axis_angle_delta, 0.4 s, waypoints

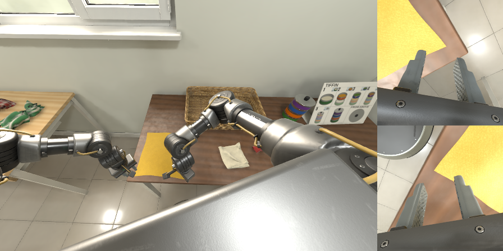R 315 -64 75, 2 0 -100, 92 39 2, 38. L 423 202 73, 1 -2 -100, -39 92 -2, 38. Base. Camera 120 -24 786, 56 -19 -81, -32 -95 0

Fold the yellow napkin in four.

right position: 0.2 0.2 -6.0; rotation: 0.34 -0.73 -0.60 0.8
left position: 0.3 0.0 -5.8
base: 0.0 0.0 0.0
